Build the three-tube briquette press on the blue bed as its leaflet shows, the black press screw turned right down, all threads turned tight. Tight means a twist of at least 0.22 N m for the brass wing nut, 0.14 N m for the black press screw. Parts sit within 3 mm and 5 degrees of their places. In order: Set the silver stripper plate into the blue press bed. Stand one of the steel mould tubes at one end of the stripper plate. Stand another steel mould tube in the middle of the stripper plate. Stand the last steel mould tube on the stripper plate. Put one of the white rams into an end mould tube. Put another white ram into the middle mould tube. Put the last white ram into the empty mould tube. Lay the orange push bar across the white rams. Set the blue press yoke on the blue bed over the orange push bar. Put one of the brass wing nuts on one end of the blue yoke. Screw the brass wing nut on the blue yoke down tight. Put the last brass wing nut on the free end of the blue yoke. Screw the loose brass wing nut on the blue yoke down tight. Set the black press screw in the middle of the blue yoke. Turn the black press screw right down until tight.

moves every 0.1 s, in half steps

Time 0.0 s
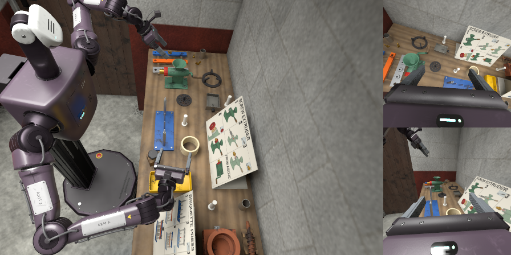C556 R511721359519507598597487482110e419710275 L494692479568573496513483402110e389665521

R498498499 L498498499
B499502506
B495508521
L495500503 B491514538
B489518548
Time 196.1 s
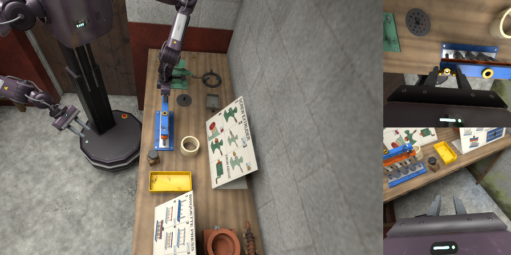C556 R408743387566571475464500407031e311640388 L495752456500600500493500400043e512650520

L498498502500598500500
L498498502500598498500
L498498502500598498500e501478484
L498498502502598500500
L498498502502598500500
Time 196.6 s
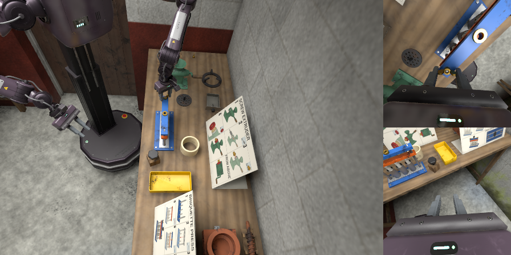C556 R408743387566571474464500407031e311640388 L495752456500600500415500447043e512645517

L498498502500596498500
L500498502500586498500
L500498502500570500500e499482484
L500498502500550500500
L500498502500534498500
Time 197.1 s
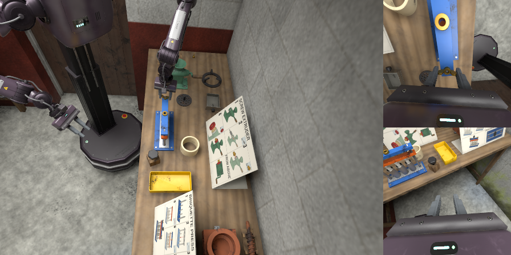C556 R408743387566571475464500407031e311640388 L495752456500600500402500517043e512640514

L500498502500518498500
hold
hold
L500498502500516500500
L500498502500530500500
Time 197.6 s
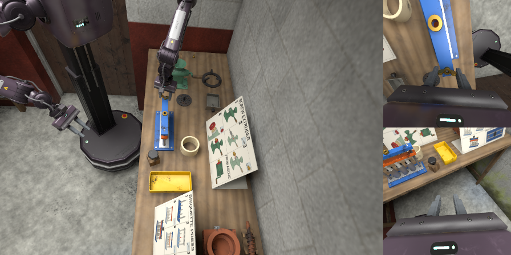C556 R408743387566571475464500407031e311640388 L495752456500600500404500529043e512639513

L500498502500528500500
L500498502500522500500
hold
L500498502500506500500
hold
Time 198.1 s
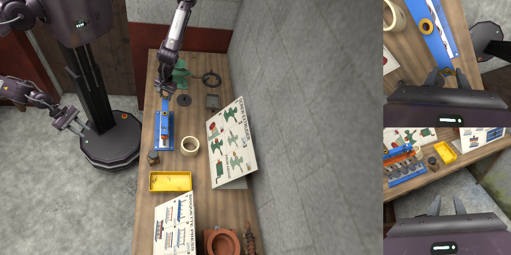C556 R408743387566571475464500407031e311640388 L495752456500600500410500543043e512639513

hold
L500496502498502500510
L500496502498502500509
hold
hold
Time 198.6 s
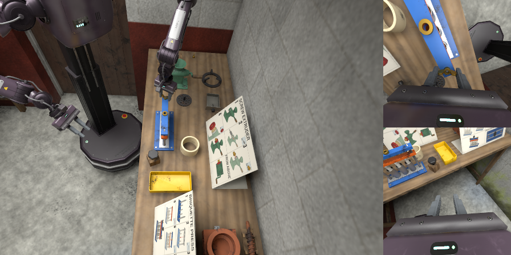C556 R408743387566571475464500407031e311640388 L495752456500600500410500544047e512638513

hold
L498500504
hold
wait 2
L500476504500500500492
L502456510
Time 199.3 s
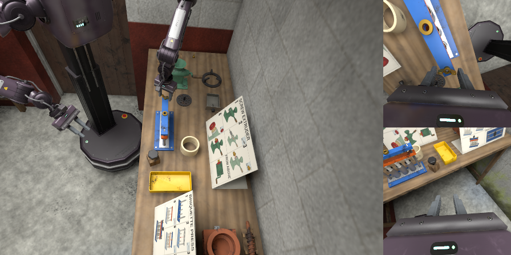C556 R408743387566571475464500407031e311640388 L495750456500600500410500545052e512637514

L511458538500498500500
L519472573500496500500e505494578
L529484593500494500500e501506598
L532496603500494500500e494514608
L532500603500494500500e482514611
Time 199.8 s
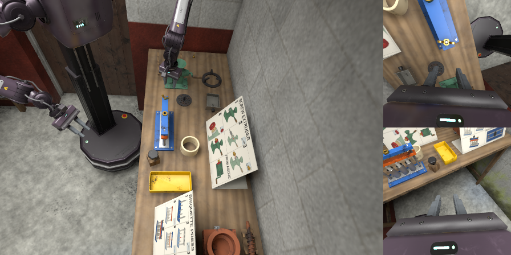C556 R408743387566571475464500407031e311640388 L501743474500600500409500541044e512636537

L532500603500492500500e472508609
L530500601500492500500e466508605
Re502502500 L528498599500494500500e454514600
L528500603502494500500e447516596
L532500605502494500500
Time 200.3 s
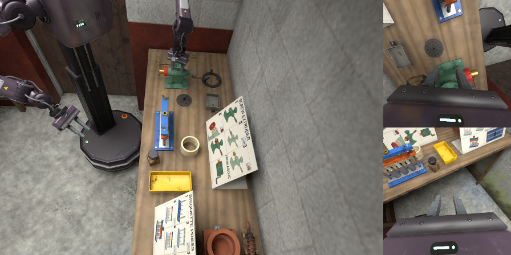C556 R408743387566571475464500407031e311640388 L510743503500600500406500535044e501639568

L532500603500494500500
L530498601500492500500
L530498601502492498500
L530500599502494498500
L530502601500494500500e445504540
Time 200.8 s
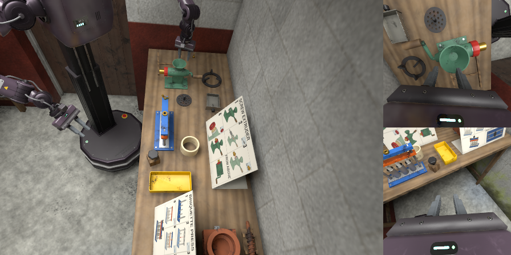C556 R408743387566571475464500407031e311640388 L519743531500600500404500529044e483640586

L530504601500494500500e451508532
L529514599500492500500
L529524597500492500500
L529536593500494500500
L525548589502494500500
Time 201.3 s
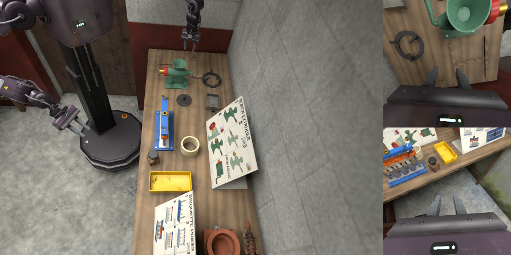C556 R408743387566571474464500407031e311640388 L528749559499600499403500522044e474640592

L525556583502492498500e531484485
L523562579500492498500e543482474
L521566577500494498500e551494466
L523564575500494498500e553510460
L521562571500494498500
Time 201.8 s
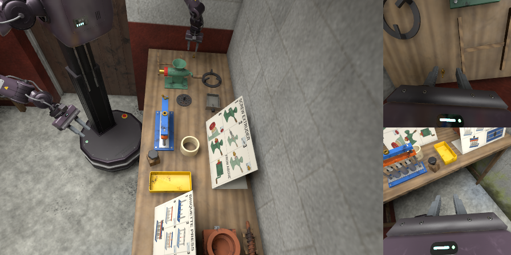C556 R408743387566571474464500407031e311640388 L535767581500600500401500516044e487639583

L518558567500494500500
L514548555500494500500e536544457
L512536542500496498500e519540471
L505524532e511534482
L503514520500498498500e504526490
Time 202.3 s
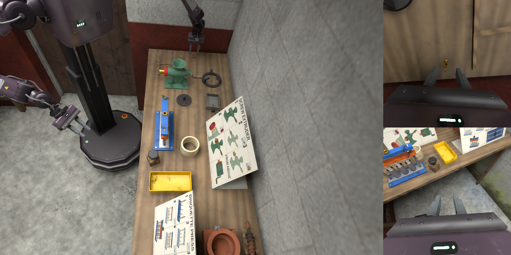C556 R409743387566571474464500407031e311640388 L540780595500600500401500512044e495649573

L500506510
hold
hold
hold
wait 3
L496498498
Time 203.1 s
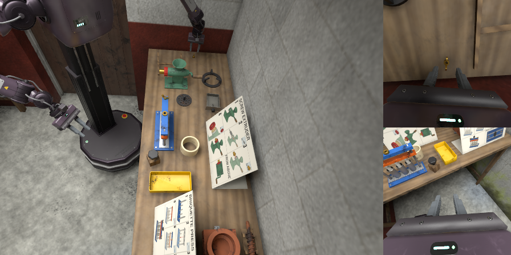C556 R408743387566571474464500407031e311640388 L540781596500600500401500511044e495651573

hold
hold
hold
L498516500
L498534498500498500500
L498544498
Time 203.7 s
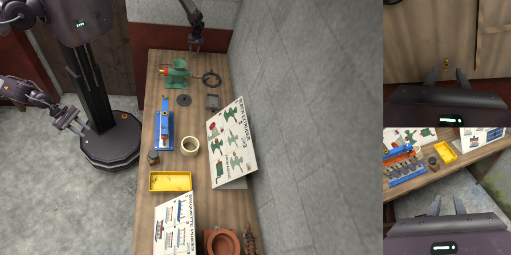C556 R408743387566571474464500407031e311640388 L540785596500600500401500511044e496655571

L500542500
L498534498
L498526500500498498460
L498516500500498498460
L496508500500500500460
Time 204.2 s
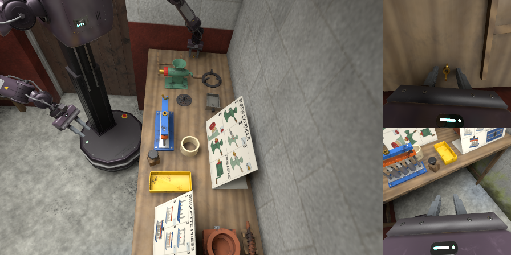C556 R408743387566571474464500407031e311640388 L540794596500600500400500510044e495666566

hold
hold
L498498500500500500467
hold
hold
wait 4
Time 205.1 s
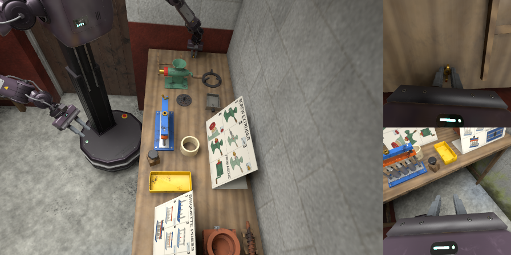C556 R408743387566571474464500407031e311640388 L540794596500600500400500510017e494667566

L498476498
L498450494502498498500
L495432478502488498500
L486426455500480500500
L482422439498476502500
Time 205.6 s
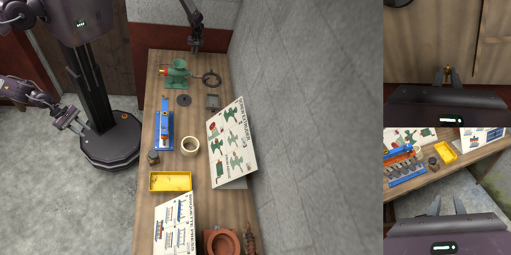C556 R409743387566571474464500407031e311640388 L539784592501600501400501503017e495649574

L480420429498472502500
L483420427500470502500
L485420427500468500500
L485420427500468500500
L483422427500470502500
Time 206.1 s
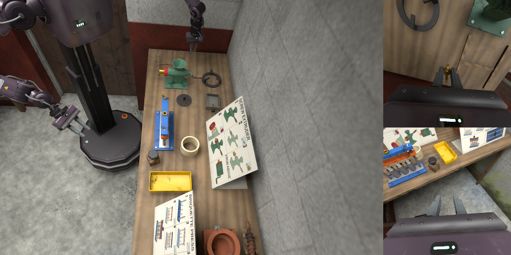C556 R408743387566571474464500407031e311640388 L534759571501600500404501473017e484636585

L483426423500468502500
L483432419500466500500
L481444411500466500500
L477458403500468500500
L478474399500468500500
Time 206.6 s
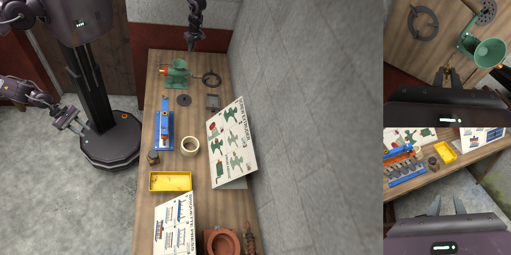C556 R408743387566571474464500407031e311640388 L529743547500600500417501445017e481634587

L478486397498468500500
L476494395498470500500
L474498397500470500500
L476500395500468500500
L476500395500468502500
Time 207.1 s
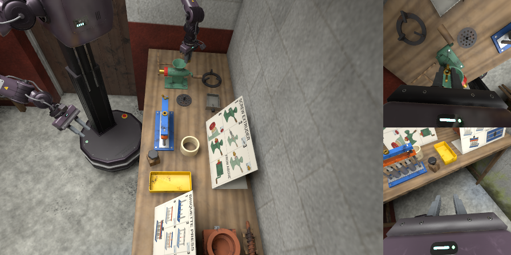C556 R408743387566571474464500407031e311640388 L523741518500600500437500422017e493640577

L476498397500470500500e554522432
L476498397500470500500e551520426
L476498395498470500500e547520420
L474500397500470500500e543520413
L476498397500470500500
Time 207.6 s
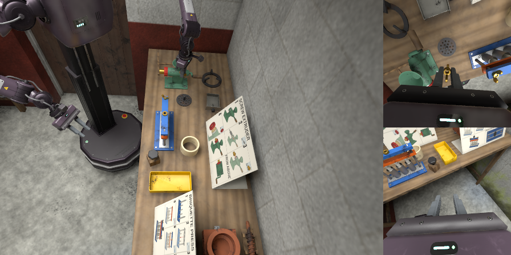C556 R408743387566571475464500407031e311640388 L517741488500600500462500408017e507646556

L476498399500470500500
L477498403498470500500
L479498409498472500500e517504409
L481498425500478500500e511496418
L486496441500482498500e504500432
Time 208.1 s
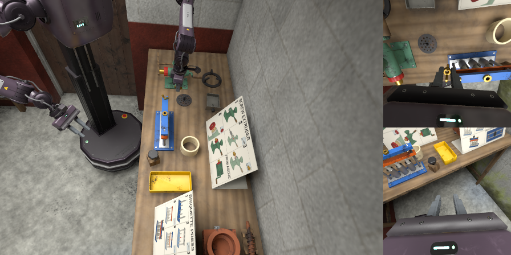C556 R408743387566571475464500407031e311640388 L511741462500600500487500401017e512649531

L489500460498486498500e502500452
L493500476498492500500e501498468
Le501498484
hold
hold
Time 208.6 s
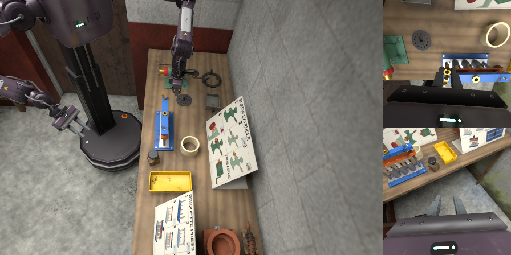C556 R408743387566571475464500407031e311640388 L509741455500600500495500400017e512648525

L498498502
B500499500
B504494500
B510483500
B516471500
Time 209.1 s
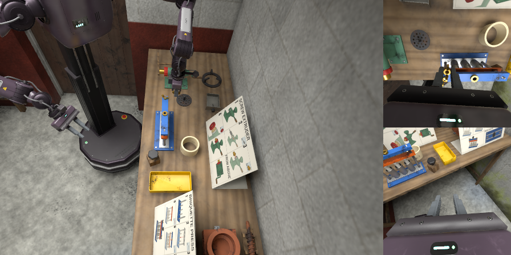C556 R408742385566571474464499407031e310640384 L509741453500600499494499400017e512648521

L496500490 B521461501
B525453501
B527449500
B528448500
B528450501
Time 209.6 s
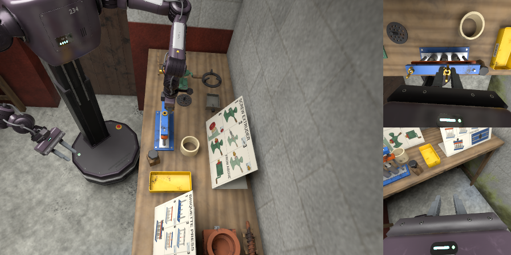C556 R400743354566571475464500407031e303640356 L501741423500600500495500400017e504648493

B525455501
B521462500
B516471500
B510482500
hold
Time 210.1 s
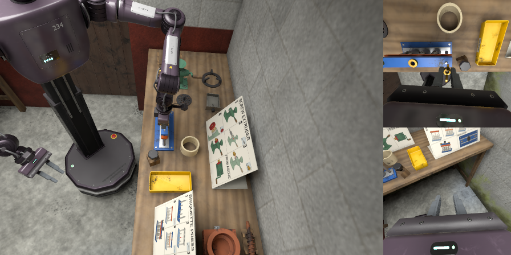C556 R395743333566571475464500407031e298640334 L496741402500600500495500400017e499648473

hold
hold
hold
hold
hold
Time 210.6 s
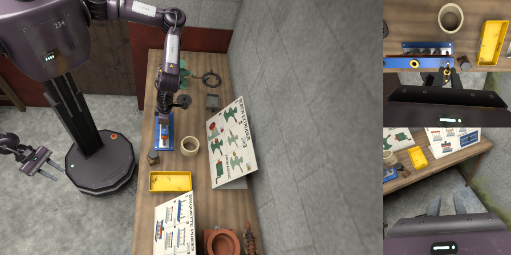C556 R395743335566571475464500407031e298640335 L496741403500600500495500400017e499648472

hold
hold
hold
hold
E497500
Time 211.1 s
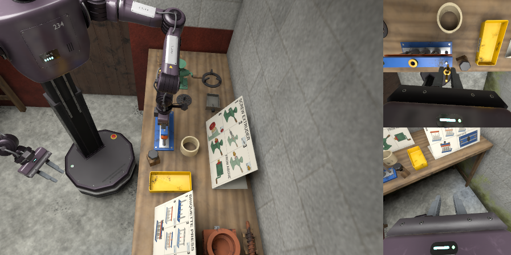C556 R395743334566571475464500407031e298640335 L496741403500600500495500400017e499648472

E480500
E450500
E416500
E390500
E378500
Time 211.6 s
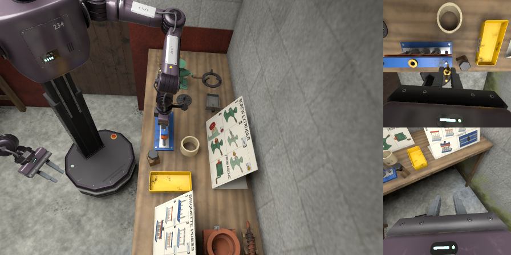C556 R395743334566571475464500407031e298640335 L496741402500600500495500400017e499648472

E384500
E407500
E441500
hold
hold
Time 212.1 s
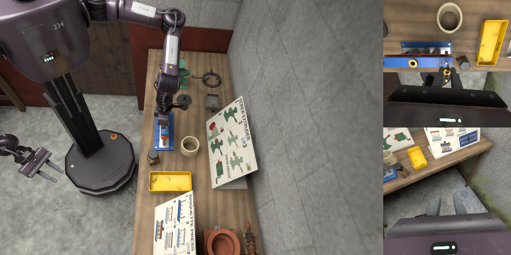C556 R395743334566571475464500407031e298640335 L496741403500600500495500400017e499648472

hold
hold
hold
hold
L503510509
L508522514
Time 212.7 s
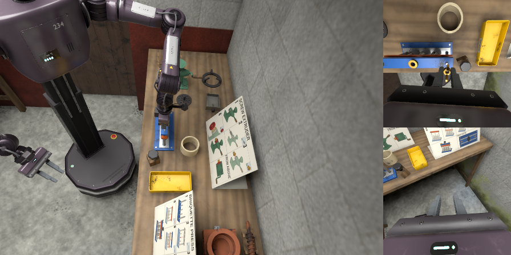C556 R395743334566571475464500407031e298640335 L496743403500600500495500400017e499649473

L505524512
L503522506
L500520503
L499516501
L499508501
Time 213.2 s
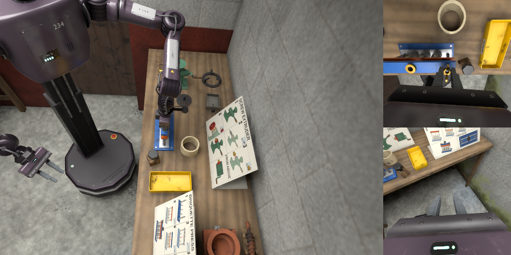C556 R395743334566571475464500407031e298640335 L497749404500600500495500400017e498651473

hold
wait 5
L501500504
hold
hold
hold
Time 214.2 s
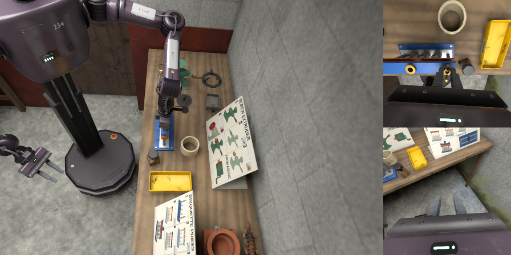C556 R395743334566571475464500407031e298640335 L497749404500600500495500400017e498651473

L499506499
L500514497
L500516497
L500512500
hold
